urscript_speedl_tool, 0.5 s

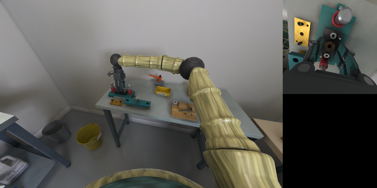R -176 454 669, 0 100 -1, 23 1 97, 48. Camera 1385, 0 62 79, 100 0 0

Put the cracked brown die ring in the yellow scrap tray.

speedl(in_tool([0.001, 0.000, 0.027, -0.01, 0.00, 0.00]), a=5)
rq_move(146)
